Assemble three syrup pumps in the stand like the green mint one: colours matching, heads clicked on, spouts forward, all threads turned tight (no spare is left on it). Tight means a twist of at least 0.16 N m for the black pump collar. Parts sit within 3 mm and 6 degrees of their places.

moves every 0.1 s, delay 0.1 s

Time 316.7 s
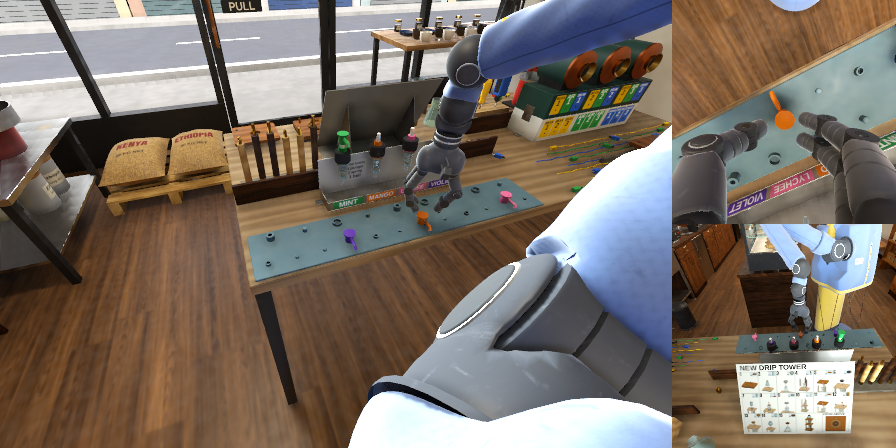C542 R564626409495600501402495519037t500468676i515528677m485528677e637484341

R500499499t500503500i500498500m500498500
Rt500502500i500501500m500501500
Ri500501500m500501500
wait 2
R500505498
R500512498
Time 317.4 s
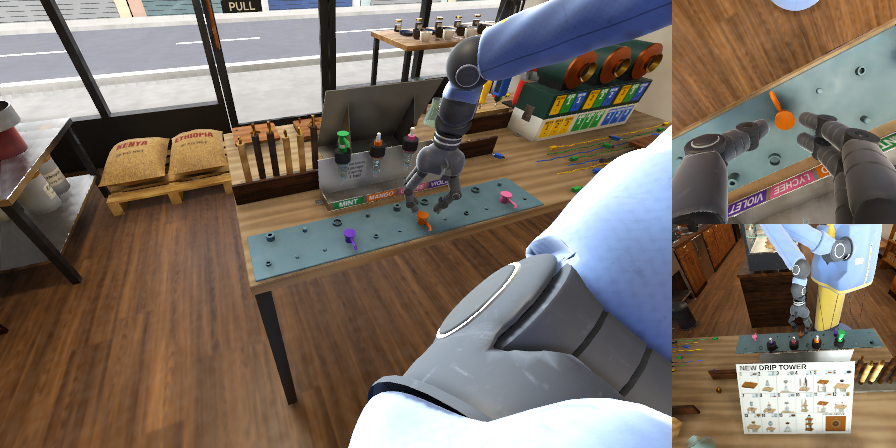C542 R565626409495600501402495519037t500469677i515529678m485529678e637485341

R500518498
R500519499
R500516499
R500510498
R500504498
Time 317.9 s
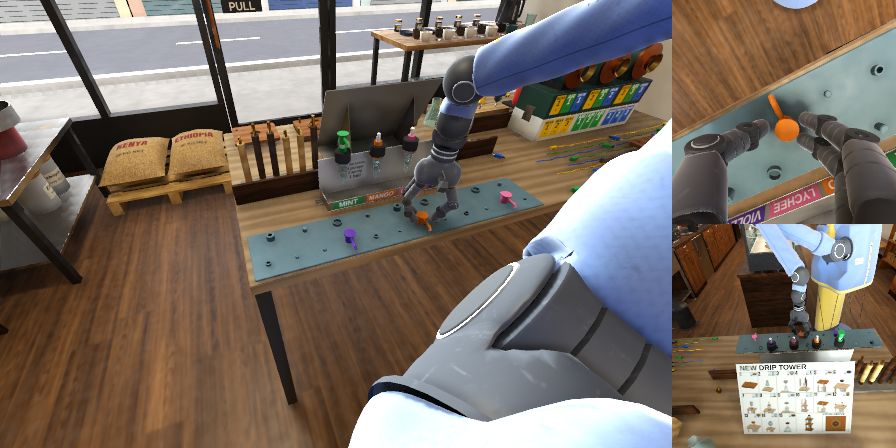C542 R565635408495600501402495519037t500469677i515529678m485529678e637490345

hold
hold
Rt500505500i500496500m500496500
Ri500495500m500495500
Rt500506500i500495500m500495500
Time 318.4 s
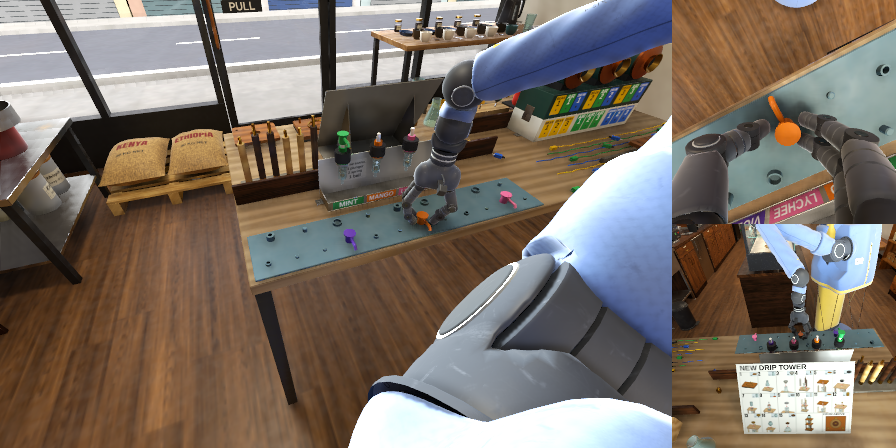C542 R565637408495600501402495519033t500472677i515527678m485527678e637491346

Rt500505500i500495500m500495500
Rt500505500i500495500m500495500
Rt500505500i500495500m500495500
Rt500505500i500495500m500495500
Rt500505500i500495500m500495500
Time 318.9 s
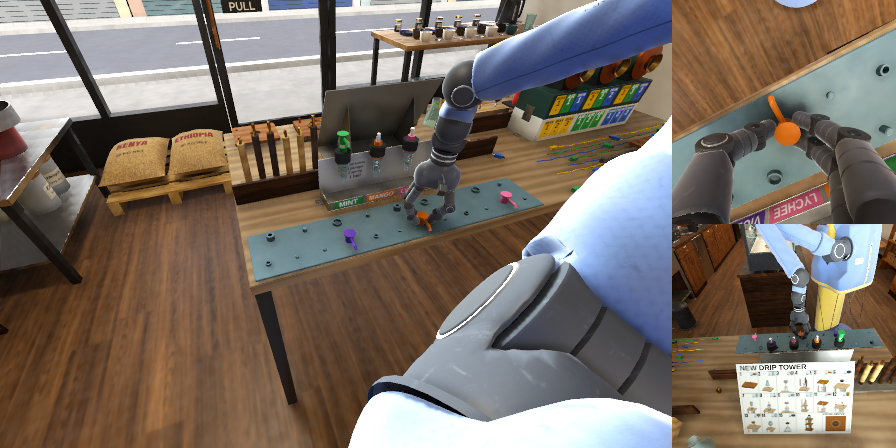C542 R565637408495600501402495519017t500480677i515519678m485519678e637491346

Rt500505500i500495500m500495500
Rt500502499i500499499m500499499
Rt500513494i500490496m500490496
Rt500525487i500481491m500481491
R499497499t500532482i500474488m500474488
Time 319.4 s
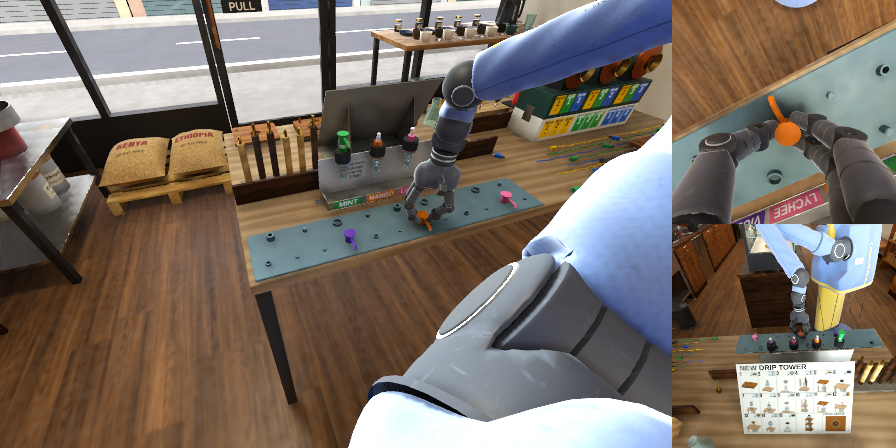C542 R565637408495600501402495519010t500484676i515516678m485517678e637491346

R499491499
R500483499t500529484i500476489
R499474499
R498466500
R496455505e495479486
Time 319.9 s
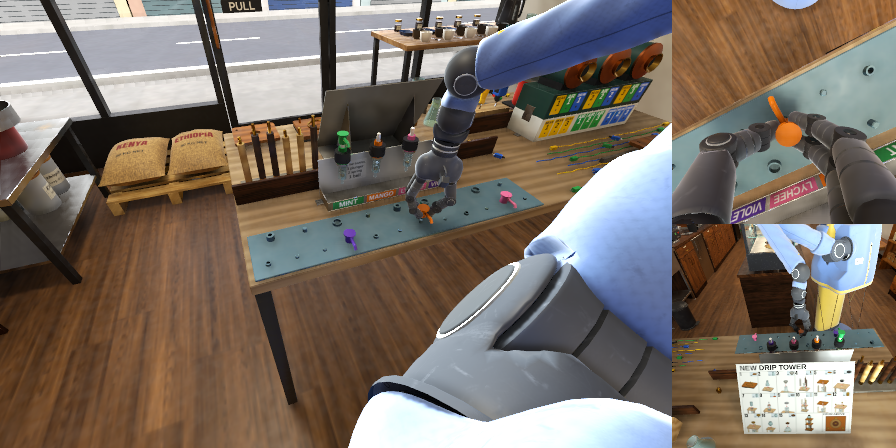C542 R564629408495600501402495519007t500485675i515515677m485516677e637488343

R493447510e492477488
R488443515500500501500e489479493
R484444520e486481499
R481448525e481484506
R479450529e476484511
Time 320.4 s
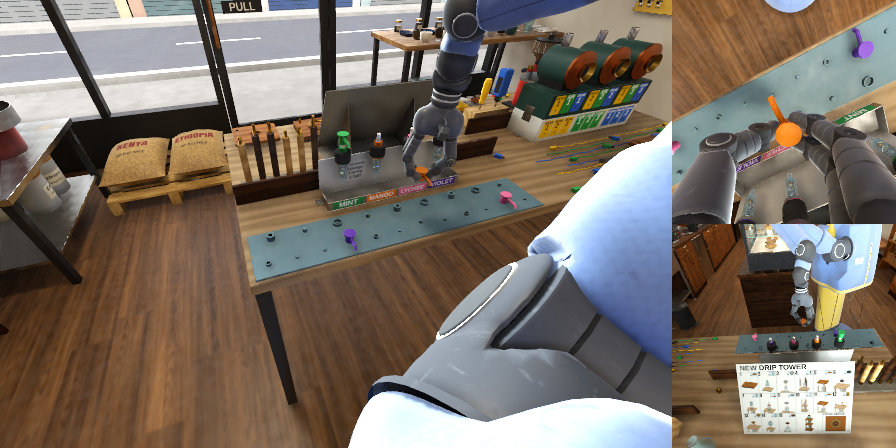C542 R559602417494600501402494519007t500485675i515515677m485516677e633476337

R476453532e472484515
R474457534e469484518
R472460537e465485521
R472465537e463487522
R473472536501500501500e463490522
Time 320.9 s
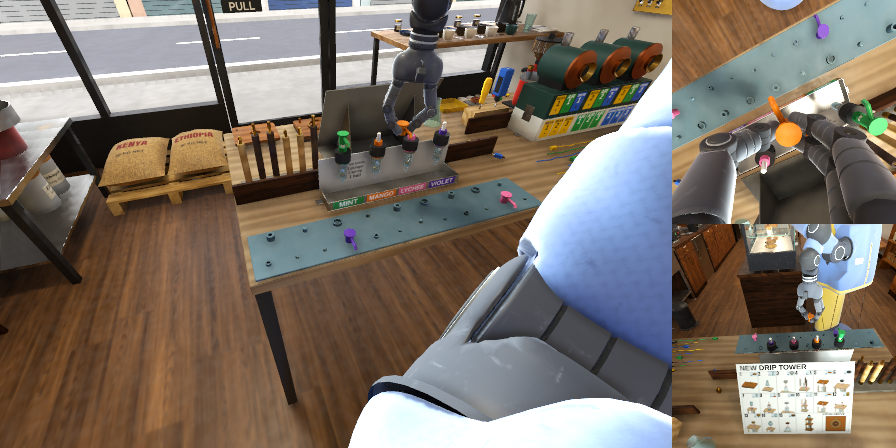C542 R546580435494600501402494519007t500485675i515515677m485516677e617466344

R476479532
R481489526
R486497519
R492505510
R497508502
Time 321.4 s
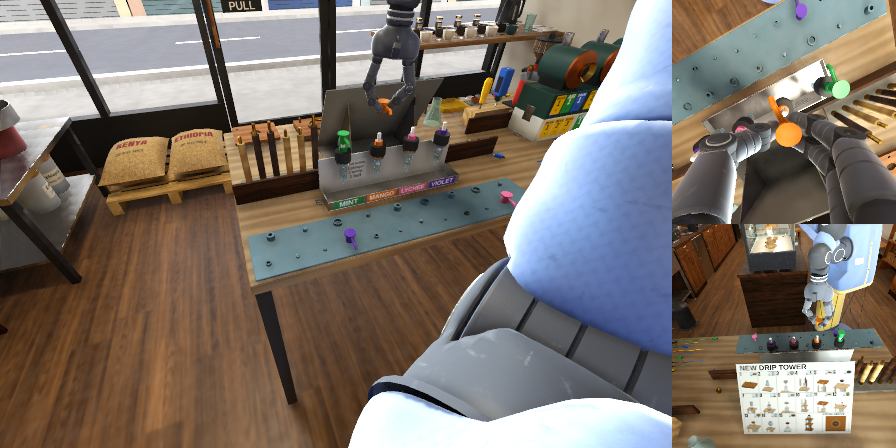C542 R536574449494600501402494519007t500485675i515515677m485516677e600461354

R500505498
hold
hold
hold
hold
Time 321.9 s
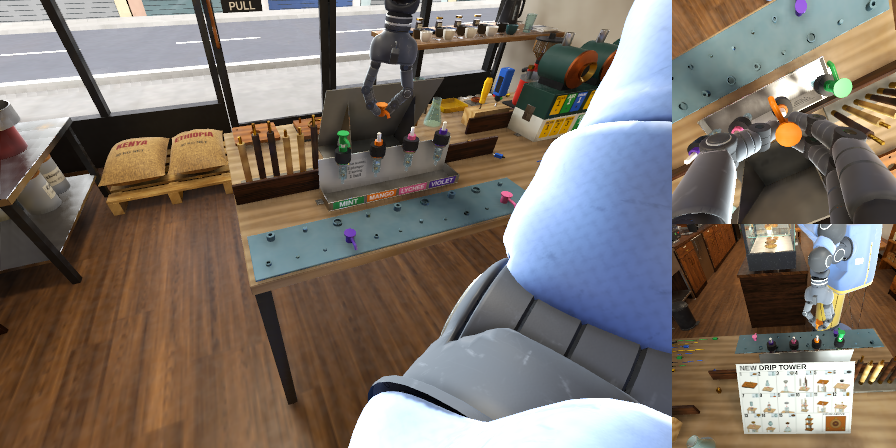C542 R535576450494600502402493519007t500485675i515515677m485516677e601463355

R500499499
hold
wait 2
R500505498499500500500
R501514498
R501520498
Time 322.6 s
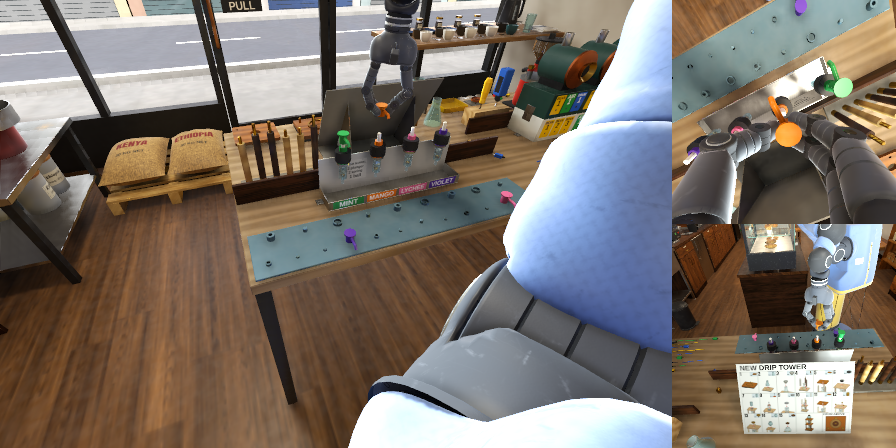C542 R535577450494600501402493519007t500485675i515515677m485516677e601463356

R501521498
R500518498
R500513498
R500508498
R500506498
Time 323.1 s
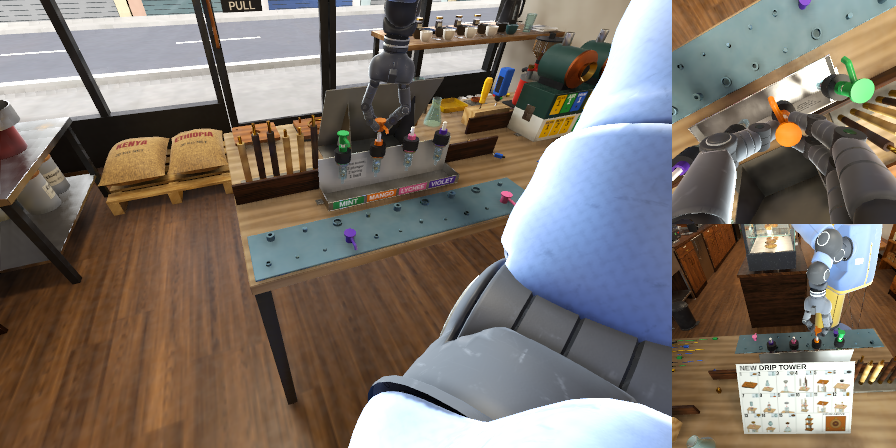C542 R536587449494600500402494519007t500485675i515515677m485516677e602469359

R500504499
R500504499500500501500
R500505499
R500506498
hold
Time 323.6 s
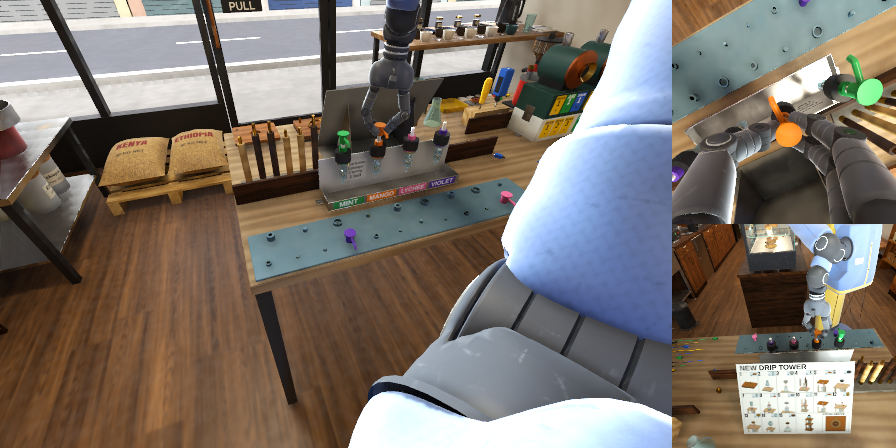C542 R536590450493600500402493519007t500485675i515515677m485516677e604471361

hold
hold
R500506499
R501509499
R501511498
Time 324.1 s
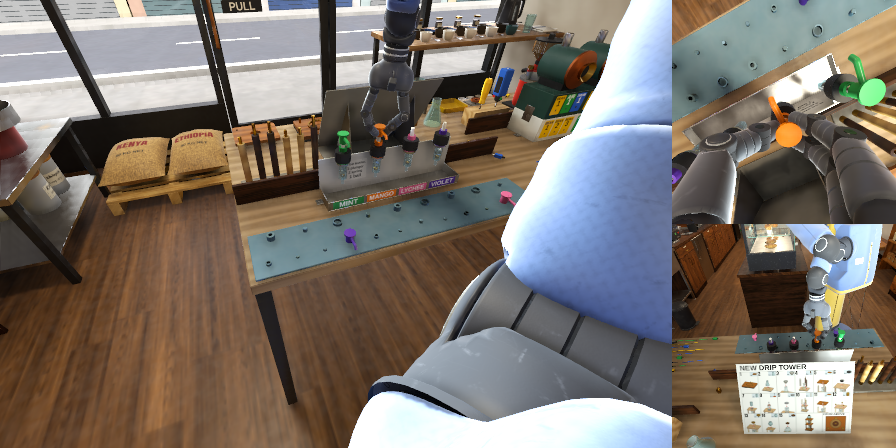C542 R536591450493600501402493519007t500486675i515515677m485516677e604471361

R501513498
hold
hold
hold
R500506498
R500503498
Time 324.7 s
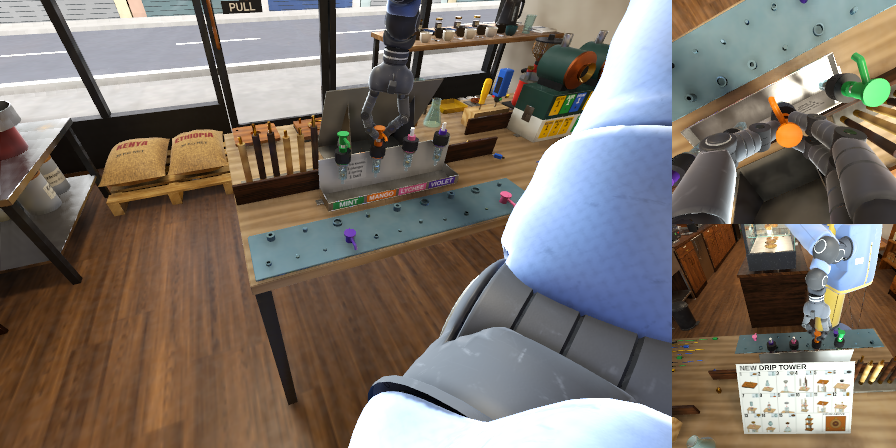C542 R536592451492600501402492519007t500486675i515515677m485516677e604472362

R500501498e496499502
R500500498
hold
hold
R501500498
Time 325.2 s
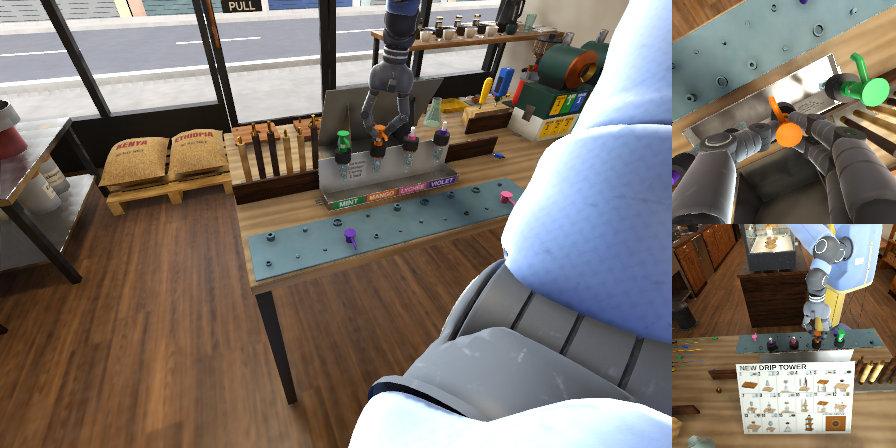C542 R536592450493600501402493519007t500486675i515515677m485516677e604471361

hold
hold
R500499498t500522489i500482493m500481493
Rt500508497i500494498m500493498
Rt500499500i500501500m500501500
Rt500498500i500502500m500502500
